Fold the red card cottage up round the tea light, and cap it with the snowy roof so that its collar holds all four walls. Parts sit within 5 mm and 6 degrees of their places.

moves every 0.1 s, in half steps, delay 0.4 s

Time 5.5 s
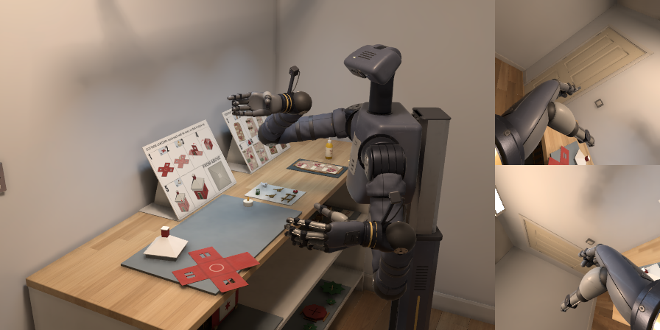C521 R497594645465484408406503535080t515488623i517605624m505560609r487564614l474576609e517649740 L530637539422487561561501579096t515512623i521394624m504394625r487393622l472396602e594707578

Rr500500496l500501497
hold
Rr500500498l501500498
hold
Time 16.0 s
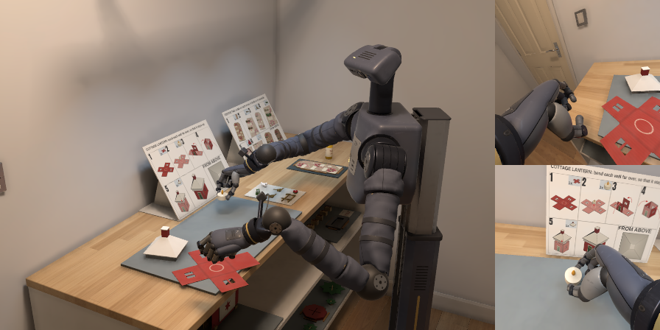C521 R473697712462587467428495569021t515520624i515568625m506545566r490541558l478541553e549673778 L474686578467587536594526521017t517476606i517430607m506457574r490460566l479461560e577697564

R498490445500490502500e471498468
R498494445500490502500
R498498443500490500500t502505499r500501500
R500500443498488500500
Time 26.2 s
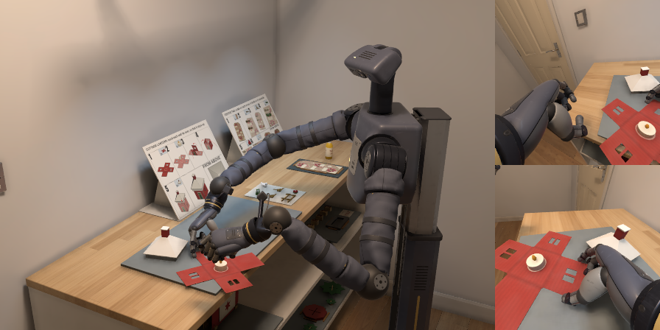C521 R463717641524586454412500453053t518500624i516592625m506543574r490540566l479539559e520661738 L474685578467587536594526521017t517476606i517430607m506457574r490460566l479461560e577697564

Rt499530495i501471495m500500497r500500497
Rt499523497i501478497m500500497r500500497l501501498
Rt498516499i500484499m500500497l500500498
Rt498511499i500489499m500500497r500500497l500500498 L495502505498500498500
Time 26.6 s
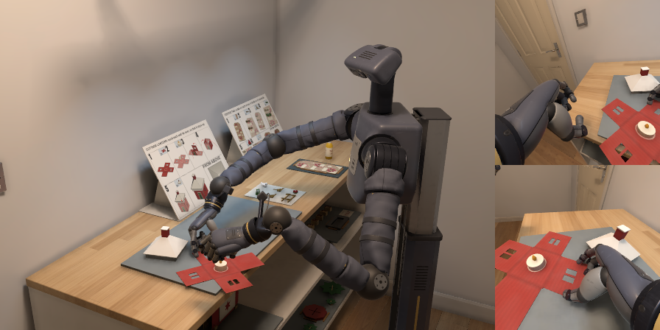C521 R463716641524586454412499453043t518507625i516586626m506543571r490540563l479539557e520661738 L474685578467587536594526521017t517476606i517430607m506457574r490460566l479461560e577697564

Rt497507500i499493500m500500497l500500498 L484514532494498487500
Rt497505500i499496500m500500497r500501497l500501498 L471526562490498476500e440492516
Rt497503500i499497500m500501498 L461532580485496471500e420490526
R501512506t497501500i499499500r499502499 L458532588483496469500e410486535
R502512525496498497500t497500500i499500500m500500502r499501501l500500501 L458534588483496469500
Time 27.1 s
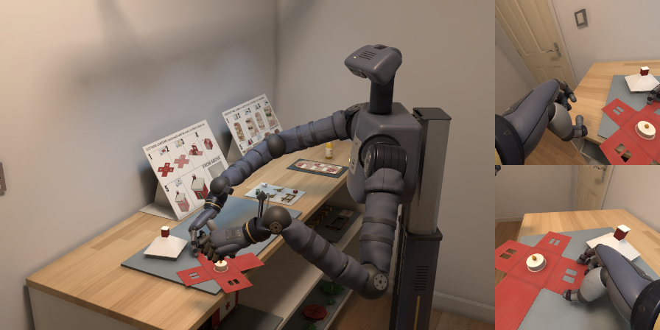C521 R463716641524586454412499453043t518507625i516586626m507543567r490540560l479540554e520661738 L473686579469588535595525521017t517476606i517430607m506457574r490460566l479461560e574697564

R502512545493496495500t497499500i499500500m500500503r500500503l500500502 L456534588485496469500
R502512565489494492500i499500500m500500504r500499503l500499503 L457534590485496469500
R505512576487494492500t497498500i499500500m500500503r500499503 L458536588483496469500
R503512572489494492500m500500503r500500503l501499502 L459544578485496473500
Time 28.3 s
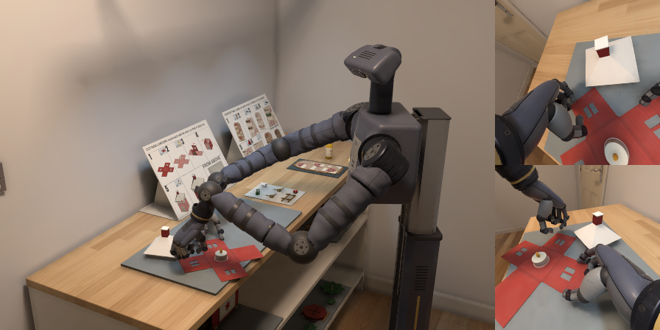C521 R464717659533577445415499448044t519507625i517588626m506544569r490541561l479540555e528669752 L453714621522597508593477527017t517476606i517430607m506457574r490460566l479461560e535688592

Rt496499500m500500502r500500502l501499502
Ri499499500m500500504r500499503
Rt496498500r500499503l500499502
Rm500500503l500500502
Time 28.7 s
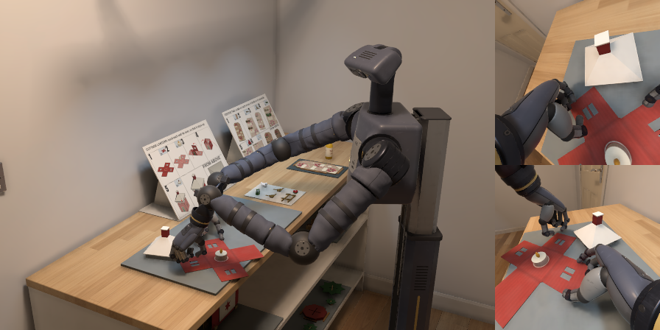C521 R464717659533577445415499448044t519507625i517588626m506544565r490542558l478541553e528669751 L453714621521597509594477527017t517476606i517430607m506457574r490460566l479461560e535688592

Ri498499500m500500502r500500502l500500502
hold
Rt496500500i499498500
R503514505t496498500i499499500 L498502500
R505518507503498496500t496492500i498505500m500500502r500499501l500500501
Rt496486500i498511500m500500503r500500502l500500502 L498500500
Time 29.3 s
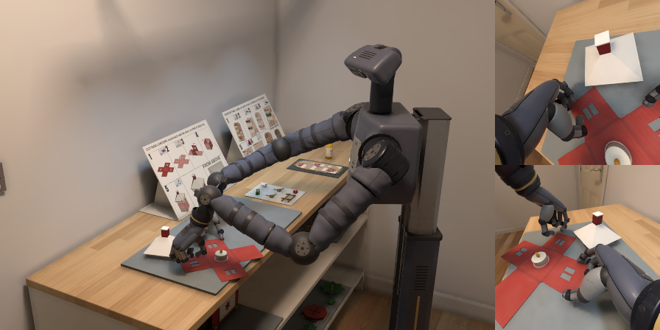C521 R464717659533577445415499448044t519507625i517588626m506544571r490541563l479540557e528669751 L453714621521597509594478527017t517476606i517430607m506457574r490460566l479461560e535688592

R503516505t496485499i498513499m500500503
R501512504t495488498i497513498r500500502
R500506502t495492498i497509497l500499501
R500490500502502498500t495495498
R502470500500506498500t496497499i497505498e493472517
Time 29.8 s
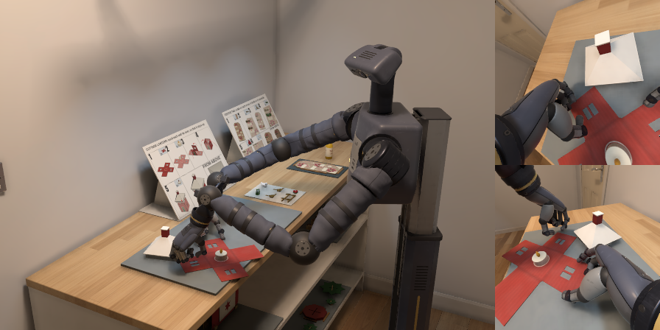C521 R465717660534576445415499447051t519501626i517591627m506544572r490540564l478540558e528669752 L453714621521597509594478527017t517476606i517430607m506457574r490460566l479461560e535688592

R503464496500514498500t500501501i499501500e492464523
R506480489502528500500t501503501i500497501e496468524
R508496487500526500500t502504501i501496501e497478516
R505498493498512500500i501497501
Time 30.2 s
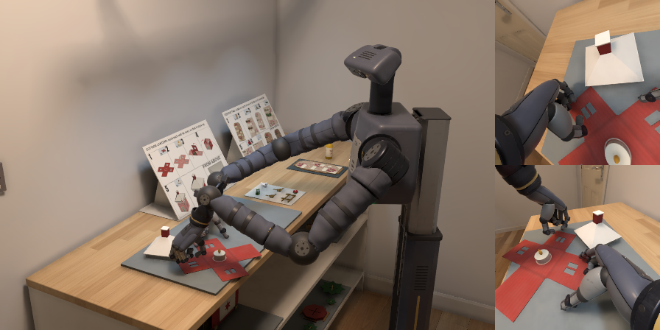C521 R465716660534577446415500447070t515489623i515604624m506544574r490540566l478539560e528668752 L453714621521597509593477527017t517476606i517430607m506457574r490460566l479461560e535688592

hold
hold
hold
R486520498500492500500
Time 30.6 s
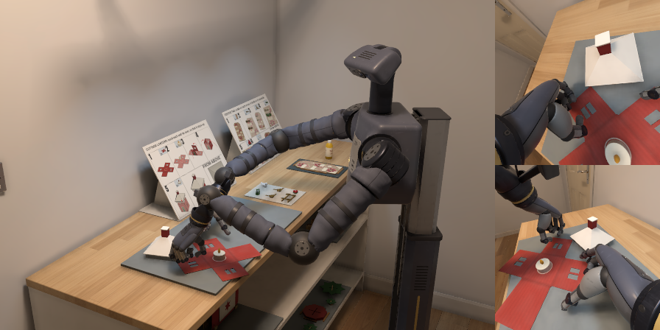C521 R466712658525577441408501462067t515491624i515602625m506544574r490540566l478539560e527661757 L453714621521597509594477527017t517476606i517430607m506457574r490460566l479461560e535688592

R476536496500486500500
R484538497500490500500
R494526499
R500518500
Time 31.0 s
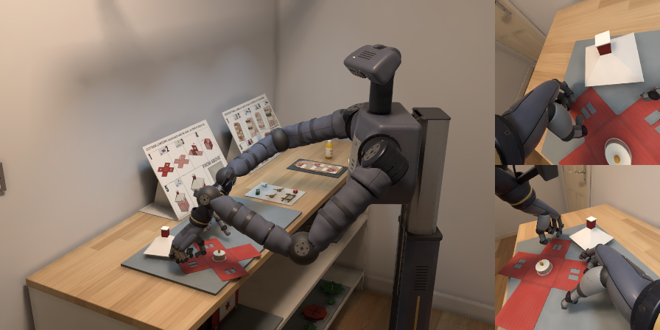C521 R466712658525577441408501462066t515492624i515602625m506544574r490540566l478539560e526663755 L453714621521597509594477527017t517476606i517430607m506457574r490460566l479461560e535688592

hold
Ri497499500
R502514500
Rt497506501i497493501
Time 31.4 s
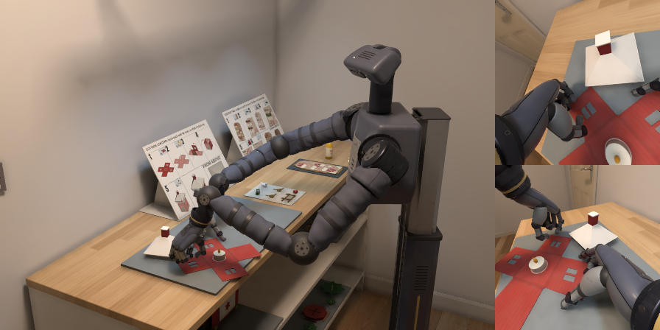C521 R462717657528576442410500456068t517491624i517602625m506544574r490540566l478539560e526667751 L453714621521597509594478527017t517476606i517430607m506457574r490460566l479461560e535688592

Rt497513501i498486501
hold
Ri498491501
Ri498493501
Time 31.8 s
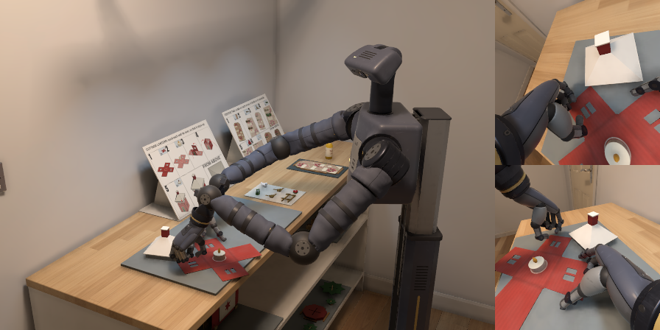C521 R462717657528576442410499456068t518490623i517602625m506544574r490540566l478539560e527667751 L453714621521597509594478527017t517476606i517430607m506457574r490460566l479461560e535688592

Ri498493500
Rt495492498
hold
Rt495501501i498495501
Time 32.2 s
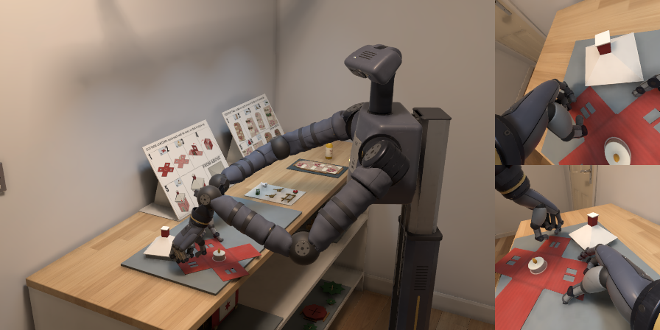C521 R462717657528576441410499456056t520500626i517597625m506544574r490540566l478539560e526667751 L453714621521597509594478527017t517476606i517430607m506457574r490460566l479461560e535688592

Rt496513501i498490502m500500499r500500499l501500499
Rt497520501i499484502m500500497r500500497l501500497
Rt497521500i499482501
Rm500500497r500500497
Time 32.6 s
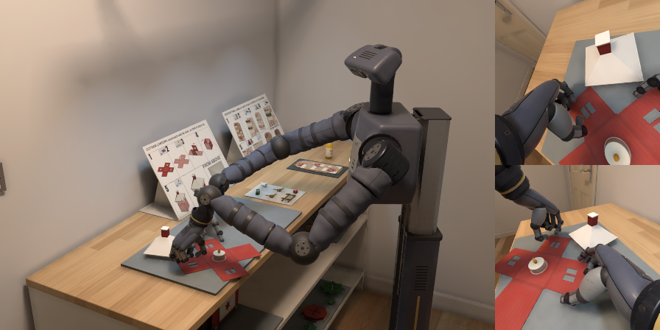C521 R462717657528576441410499456061t519494624i517595625m506544574r490540566l478539560e526667751 L453714621521597509594478527017t517476606i517430607m506457574r490460566l479461560e535688592

Ri499488500m500500497r500500497l501501497
Rm500500497
Rm500500497r499500497
Ri498490500m500500497r499500497l500500498
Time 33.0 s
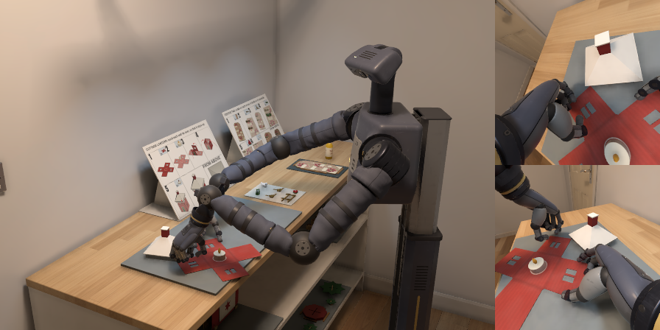C521 R462717657528576441410499456042t520509625i517588626m506544571r491540563l479539557e526667751 L453714621521597509594478527017t517476606i517430607m506457574r490460566l479461560e535688592

Rt496506500i498491500m500500497l500500498
Rm500500497r500501497l500500498
R504520501t496505500i498492500m500500497l500501498 L496502497
R505520493505496497500t496504500m500501498 L492502490
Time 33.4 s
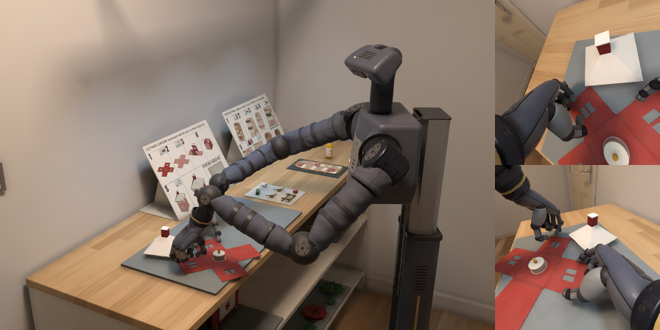C521 R462717657527576441410499456043t520509625i518588626m506544568r490540560l480540555e527667751 L453714621521597509594478527017t517476606i517430607m506457574r490460566l479461560e535688592

R505520483505494497500i498493500r500501499l500501499 L487502481500502500500
R507520475503492496500t496506500i499492500m500501499r500502499l500501499 L484502477500504500500
R507520471503492496500 L484502475500506500500
R506522479503494496500t497506500i499494500 L485504473
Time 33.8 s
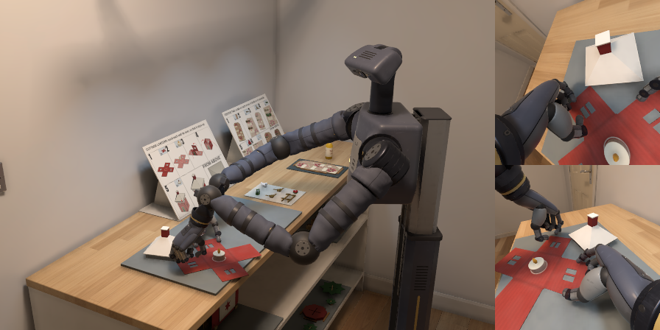C521 R462717657527576441410499456043t520508625i517588626m506544564r490541557l479540552e526667751 L453714620521597509594478527017t517476606i517430607m506457574r490460566l479461560e535688592

R506524489t497506500i499495500 L486504477500504500500
Rt497505500i499496500 L492502486
Rt497504500i499498500
Rt496503500i498499500
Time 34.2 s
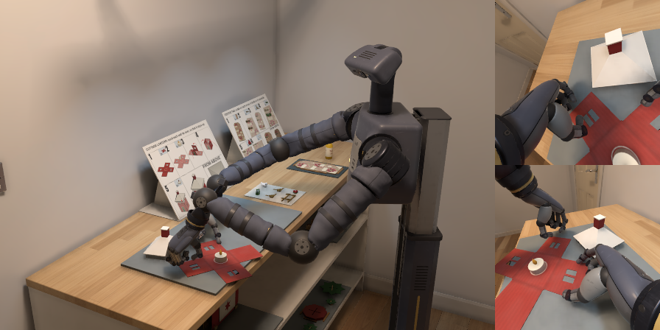C521 R462717653530576443412499452044t519506625i517586626m506545563r490543556l478542551e525668746 L449714615521597508594478524017t517476606i517430607m506457574r490460566l479461560e534686590

Rt496502500i498500500m500500501r499500501l500500501
Rt496500500i498501500m500499502
R507524497t496499500i498503500m500499503r500499503l501499502 L496504501
R507522497504500499500t496498500i498504500m500499504r500499503l501499503 L498512502
R506520499502500502500m500500504r500499503l501499503 L499526504
R506518499499500504500t496505500i499496500 L501532504
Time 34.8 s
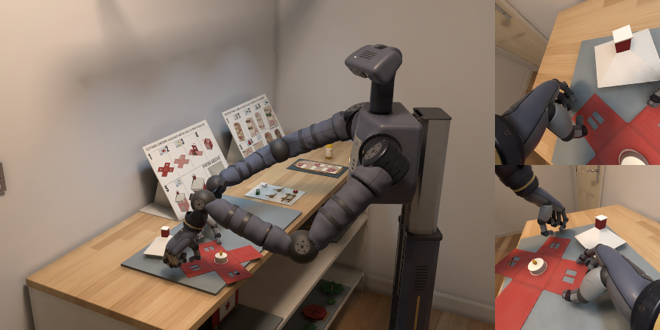C521 R462717653531576443412499452045t519506625i517586626m506545563r490543557l478542551e525668746 L449714613521597507595478523017t517476606i517430607m506457574r490460566l479461560e534685589

R506516499499500506500t496510499i500490499m500500499r500500499l501500500 L502524502
Rt496514499i500487499m500500497r500501498l500501498 L504514503500498500500
R505516497500500502500t495513499r500501497 L507506505
Rt494504500i500497500m500500497l500500498 L511506506
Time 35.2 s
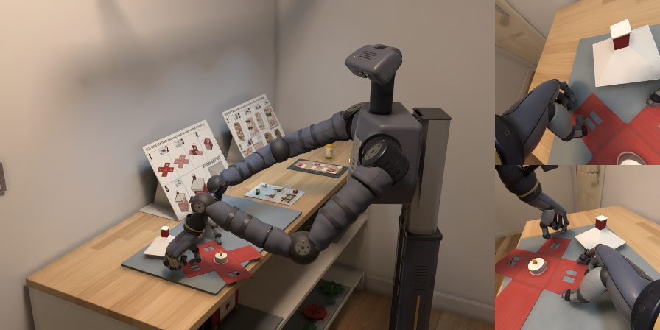C521 R462717653529576442412497452045t520506625i516587626m506544568r490542560l479540554e525668747 L449718614521597507595478523017t517476606i517430607m506457574r490460566l479461560e535686590

Rt494499500i500502500m500501500r500500499l501500500 L511506506
R505514497m500500503r500499503l501499503 L509502506500500502500
Rm500499506r500498505l501499504 L508494503497500506500
Rm500499506r500499505l500499504 L508486503492502511500
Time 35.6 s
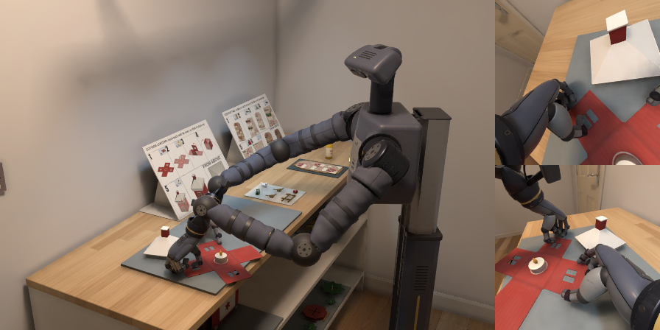C521 R462717653528576442413495452044t521506624i515586626m506544565r490542558l478541553e526669747 L450720615521598507595478524017t517476606i517430607m506457574r490460566l479461560e536688590

R505516497502500500500r500499504l500499503 L508480503489502516500
R505518497502500498500m500500503 L509480506488500522500
R505520497505500497500t494500500i499500500 L513478506487500524500
R505520497505500495500r500500501l500500501 L515476509485500528500
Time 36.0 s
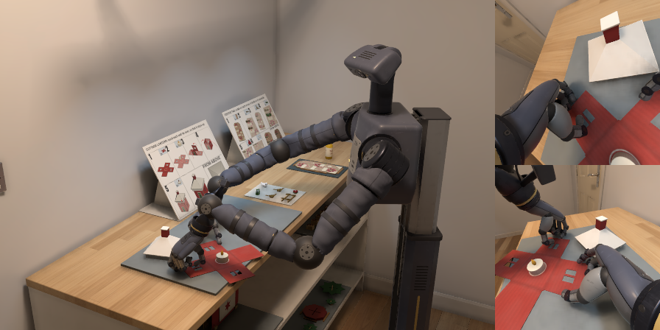C521 R462717653529576442413496452045t521506624i516588626m506543570r490541562l479540556e526669747 L452718616516599504596484524018t517476606i517429608m506457574r490460566l479461560e539690589

R504522499505500495500 L518478511482500529500
L518482511485500528500
L515486509488500522500
L513492508489500518500
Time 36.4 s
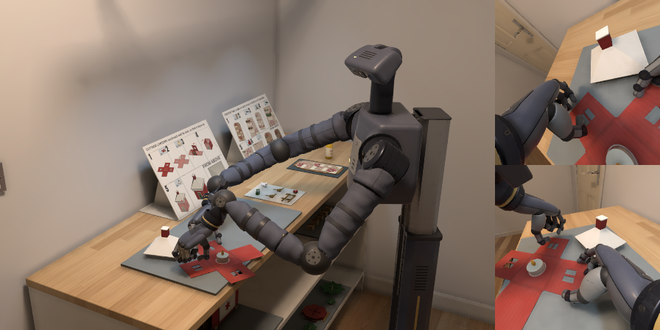C521 R462717653530576443412498452045t520506624i516588626m506543573r490540564l479539558e526668746 L455712617496600494597505525017t517476606i517430608m506457574r490460566l479461560e544694586

L513494508489500518500
R504524499 L519490509494500513500
L526486513500500502500e505502497
L529484518504500491500
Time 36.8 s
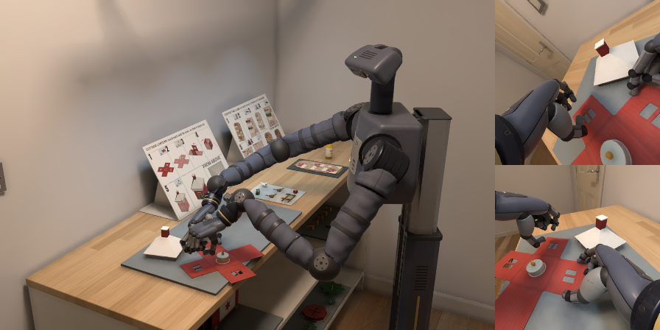C521 R462717653530576443412498452045t520506624i517588626m506543573r490540565l478539558e525668746 L458708619478596483594526523017t517476606i517430608m506457574r490460566l479461560e550697584

L531486520509500483500
L533492520509500481500
L535496521510500479500
L533502520510500479500
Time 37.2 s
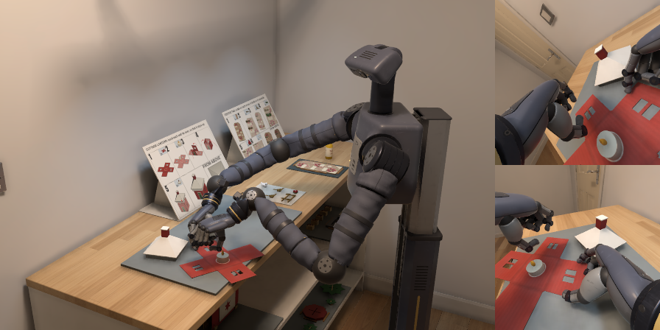C521 R462717652530576443412498452045t519506624i517588626m506543573r490540565l478539558e525668746 L464705623475595482593529523017t517476606i517430608m506457574r490460566l479461560e552698584

L529508518509500481500
L526512515509500483500
L520514512509500485500
L517514509506500489500
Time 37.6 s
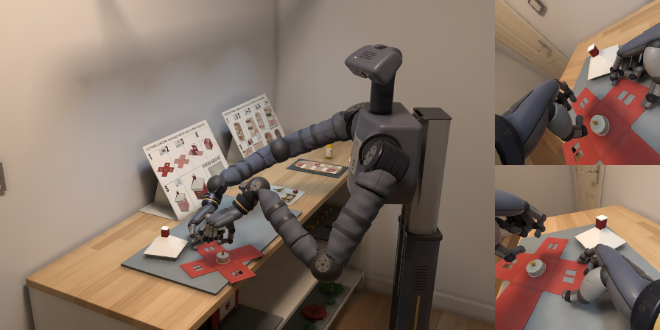C521 R462717652530576443412498452045t520506624i517588626m506543573r490540565l478539558e525668746 L472704627487598488596516524017t517476606i517430608m506457574r490460566l479461560e551699587

L513514508504500491500
L509512506503500494500
L504510503
L500508500
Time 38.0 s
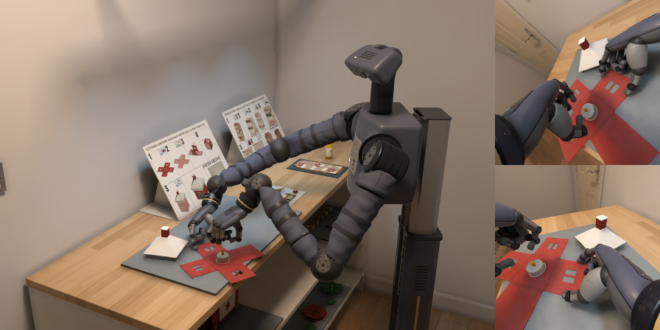C521 R462717652530576443412498452045t520505624i517588626m506543573r490540565l478539558e525668746 L479706631499600495597502525017t517476606i517430608m506457574r490460566l479461560e552701590

L498504500
hold
hold
hold
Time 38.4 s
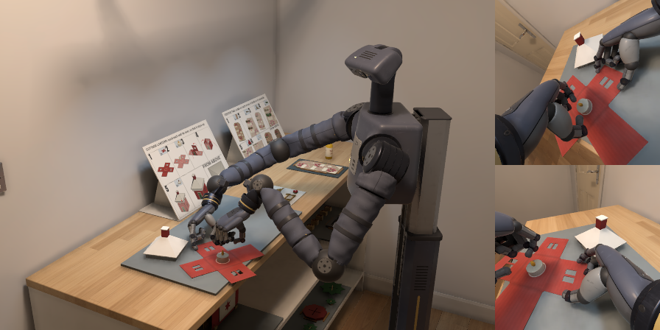C521 R462717652530576443412498452045t520505624i517588626m506543573r490540565l478539558e525668746 L481708632501600496597500525017t517476606i517430608m506457574r490460566l479461560e553701591

hold
L492498497
L487492494
L474486487
L461482479
L452484473
L446490470
